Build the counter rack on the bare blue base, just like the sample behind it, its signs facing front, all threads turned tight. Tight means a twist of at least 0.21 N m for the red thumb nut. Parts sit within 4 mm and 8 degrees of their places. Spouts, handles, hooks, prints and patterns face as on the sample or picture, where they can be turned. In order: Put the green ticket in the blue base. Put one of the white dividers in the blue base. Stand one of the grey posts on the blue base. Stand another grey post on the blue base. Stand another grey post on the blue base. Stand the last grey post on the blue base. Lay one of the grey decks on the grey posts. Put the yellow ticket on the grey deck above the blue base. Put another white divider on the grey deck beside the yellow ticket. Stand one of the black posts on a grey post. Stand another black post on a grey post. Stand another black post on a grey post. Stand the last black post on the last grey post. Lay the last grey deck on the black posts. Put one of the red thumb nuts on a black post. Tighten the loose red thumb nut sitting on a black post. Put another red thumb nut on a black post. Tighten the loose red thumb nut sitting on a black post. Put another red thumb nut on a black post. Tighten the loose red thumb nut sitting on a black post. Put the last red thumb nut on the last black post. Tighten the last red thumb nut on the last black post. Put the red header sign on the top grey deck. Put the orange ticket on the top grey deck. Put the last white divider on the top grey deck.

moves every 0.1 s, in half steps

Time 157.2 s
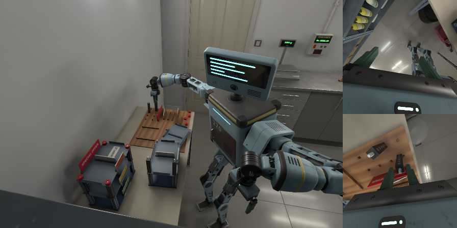C536 R462733625501600500533499594032e531661597 L570683349500600499463501593110e645630333

R500548500
R500540500
R500528500500498500500
R500518500
R500508500
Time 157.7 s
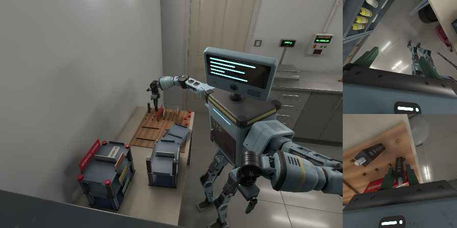C536 R462742625502600501532499595032e529663595 L570683349500600499463501593110e645630333

hold
hold
R500500500500500500468
hold
hold
hold
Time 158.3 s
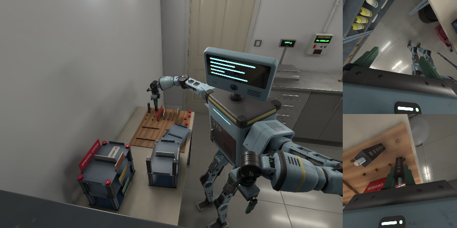C536 R462742625501600501532499595021e529663595 L570683349500600499463501593110e645630333

hold
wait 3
R500490500
R500476500
R500456500
R502440494
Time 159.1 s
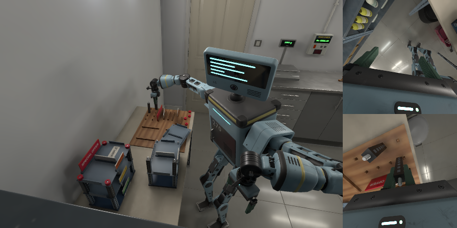C536 R462737625502600501532499595021e530662596 L570683349500600499462501593110e645630333

R508434476
R515436454
R523442426500498500500
R528452402
R532466389498496500500
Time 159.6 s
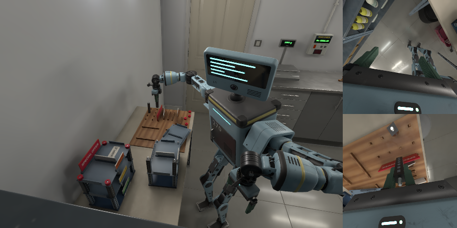C536 R467719606501600501531499595021e543657602 L570683349500600499462501593110e645630333

R534476383498494498500e532500511
R534480379498494498500
R532482379498494500500
R532486379498494498500
R530486379498496498500
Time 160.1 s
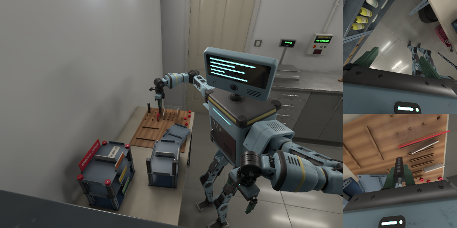C536 R476715577501600501526499597021e548657604 L570683349500600499462501593110e645630333

R528484378498496498500
R526484378498494498500
R524486378498494498500
R524484378498494500500
R522482378500494500500
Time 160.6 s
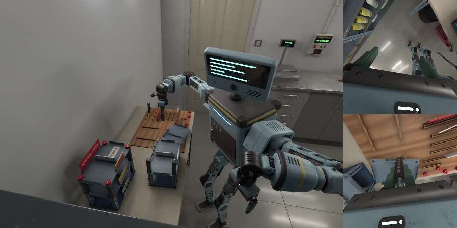C536 R484710540501600500521500598021e536658599 L570683349500600499463501593110e645630333

R520484378500494500500
R520484378e417498447
R522484380498496498500e415492435
R526482382498494500500e419494431
R534486383500494500500e419496417
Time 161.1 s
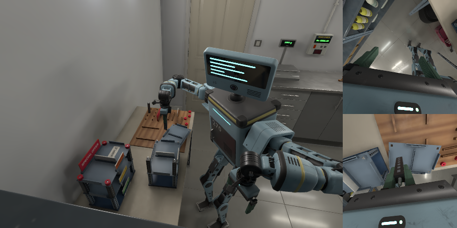C536 R490705507501600500516499599021e513658583 L570683349500600499462501593110e645630333

R542484385500494500500e425492413
R552486389498494498500
R564490401498496500500
R571492417500496500500
R563498437
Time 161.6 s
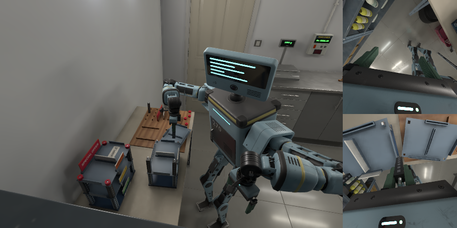C536 R507702481501600501511499599021e496656558 L570683349500600499462501593110e645630333

R549504453
R530508472
R514510488
R506506496
hold
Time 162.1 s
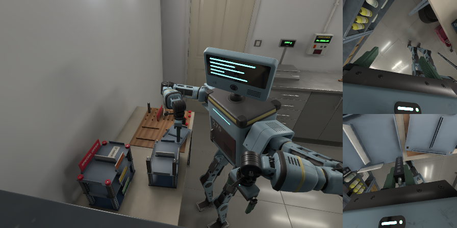C536 R513704475502600501512499599021e492657549 L570683349500600499463501593110e645630333

hold
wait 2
R498502500
R498506500
R498510500
R500510500
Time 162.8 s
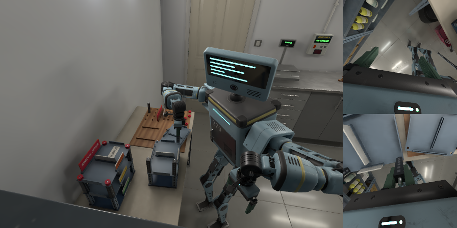C536 R512706475502600501512499599021e492657550 L570683349500600499462501593110e645630333

R500510500
R500510500
R500512500
R500512500
R500510500e502498504
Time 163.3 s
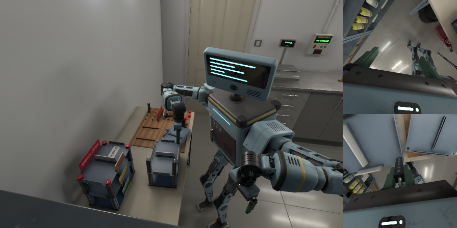C536 R512708475502600501512499599021e492659550 L570683349500600499463501593110e645630333

R500510500
R500510500
R500512500
R500510500
R500510500
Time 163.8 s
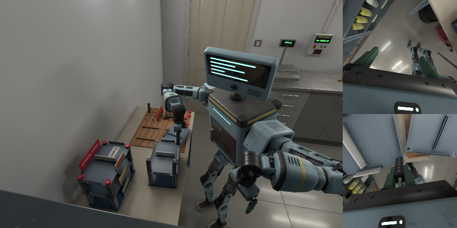C536 R512712475502600501512499599021e493660550 L570683349500600499463501593110e645629333

R500508500
hold
hold
R500500500
hold
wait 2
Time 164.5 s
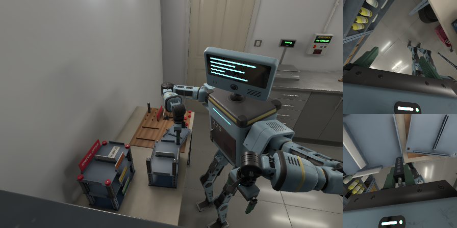C536 R512712475502600501512499599021e493660550 L570683349500600499463501593110e645629333

R500500500500500500511
hold
hold
hold
hold
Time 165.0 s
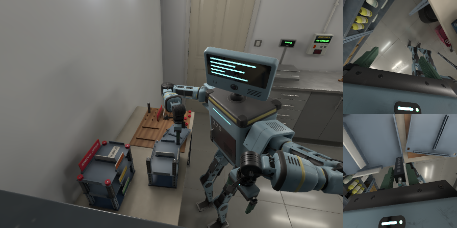C536 R512712475502600501512499599032e493660550 L570683349500600499463501593110e645629333

hold
R500494500
R500482500
R500460500
R500442500
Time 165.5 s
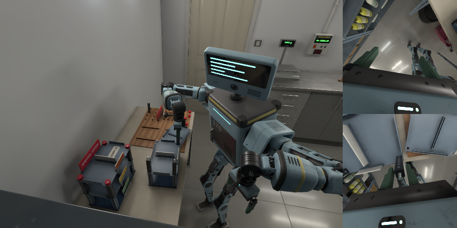C536 R512707475502600501512499599032e493658550 L570683349500600499463501593110e645629333

R496430504
R488432510
R470448524500496498500
R453466541500490498500
R435490561500478498500
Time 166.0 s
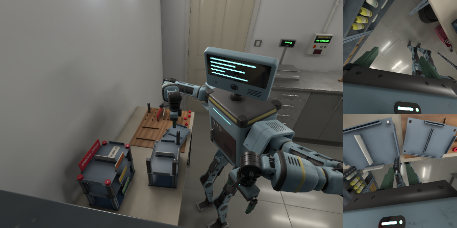C536 R504691482503600500506500600032e495651556 L570683349500600499463501593110e645629333

R425508577500466496500
R429520593500460494500e547516585
R440522601500456496500
R452524607502454498500
R460526613502456496500
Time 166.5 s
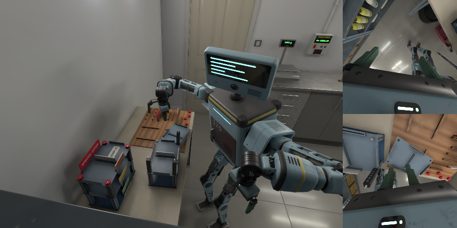C536 R487697509507600502467501594032e508656577 L570683349500600499463501593110e645629333

R464524615502456496500
R468524615504456496500
R470526615504456496500
R468526615504456498500
R464524615504458498500
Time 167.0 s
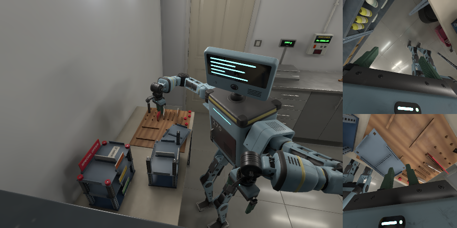C536 R478704541509599507433501574032e524658592 L570683349500600499463501593110e645629333

R464524613504458496500
R460526613504456498500
R458526613504456498500
R456524611504456498500
R454524611506456498500
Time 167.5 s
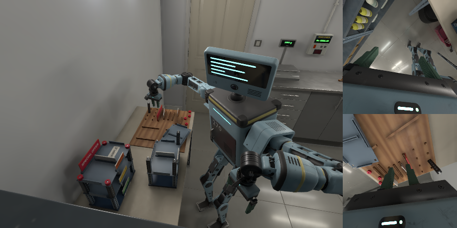C536 R467711572508599513409502541032e532658597 L570683349500600499463501593110e645629333

R452526609506456500500
R448526607504458500500
R446524607506458500500
R446524605506456500500
R448526601504462502500
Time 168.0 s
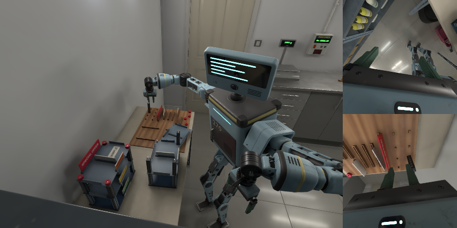C536 R453718602502598520400502503032e530660596 L570683349500600499463501593110e645629333

R451526593504470502500e466504479
R459524575504480502500
R467520555502490502500
R479518532
R486512514
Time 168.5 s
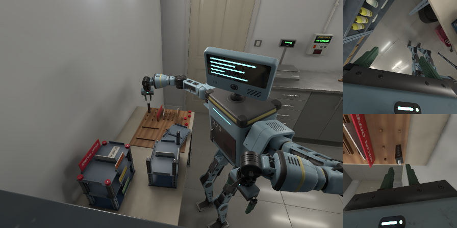C536 R445724618499598521400501491032e520662589 L570683349500600499463501593110e645629333

R494506504
hold
hold
hold
hold
R500508500
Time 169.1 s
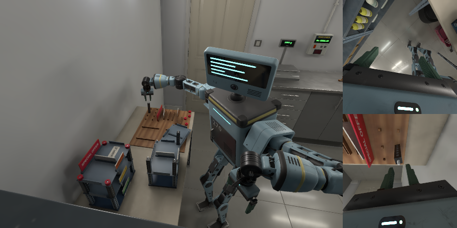C536 R444724619499598521400501491032e520662589 L570683349500600499463501593110e645629333

R500516500500502500500
R500524500
R500530498
R500542500
R500548500
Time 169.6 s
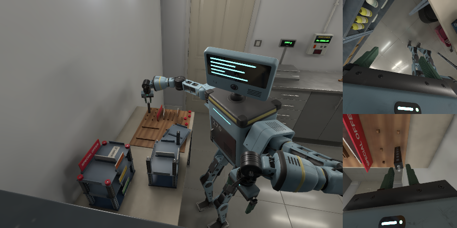C536 R444732619499598522400501492032e518664587 L570683349500600499463501593110e645629333

R500546500
R500540500
R500530500
R500518500
R500508500
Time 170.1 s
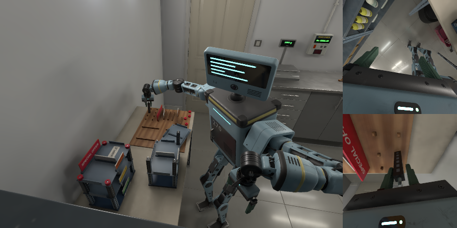C536 R445741619499598522400501492032e517668585 L570683349500600499463501593110e645629333

hold
hold
R500500500500500500468
hold
hold
hold
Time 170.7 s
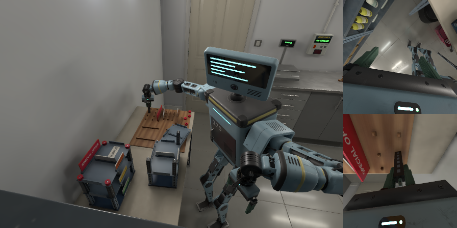C536 R445742619499598522400501492022e517668585 L570683349500600499463501593110e645629333

hold
hold
hold
R500500500500506500500
R500500500500516500500
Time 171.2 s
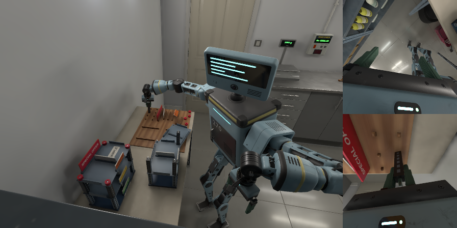C536 R445742619499598522400501492021e516668585 L570683349500600499463501593110e645629333

R500500500500522500500
R500500500500524500500
R502500500500524502500
R502500500500522502500
R502498500500516500500
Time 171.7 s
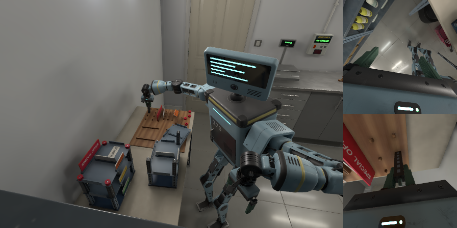C536 R445742619503598521401500513021e514669583 L570683349500600499463501593110e645629333

hold
R500496500
R500492500
R500490500
R500490500
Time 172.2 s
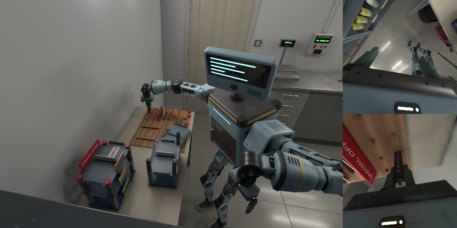C536 R445740619505598521402501518021e514669582 L570683349500600499463501593110e645629333

R500490500
R500488500
R500488500
R500490500
R500492500
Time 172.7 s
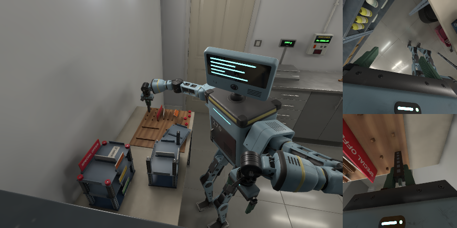C536 R445738619505598521402501518021e514667583 L570683349500600499463501593110e645629333

R500494500
hold
hold
R500498498
R500492496
R502484492
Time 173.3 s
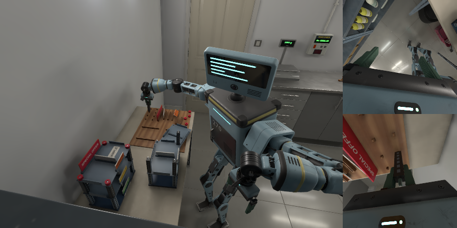C536 R445737618505598521402501518021e515667584 L570683349500600499463501593110e645629333

R506478476
R509472458
R515470432
R521468410
R524470396500498500500
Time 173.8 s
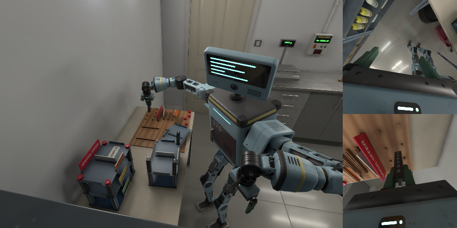C536 R448729604504598522402500518021e522663591 L570683349500600499463501593110e645629333

R526472388
R526474384498498498500
R524474384
R524476384
R524476382500498500500e478494484
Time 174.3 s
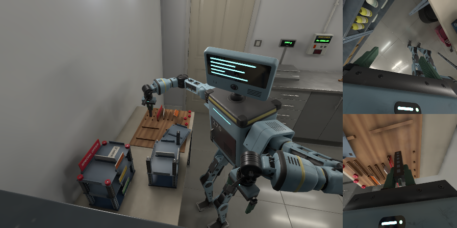C536 R455722572504598521401500516021e524661592 L570683349500600499463501593110e645629333

R526476382
R526474384498498498500
R526476384498498498500
R524474384
R524474382500498500500
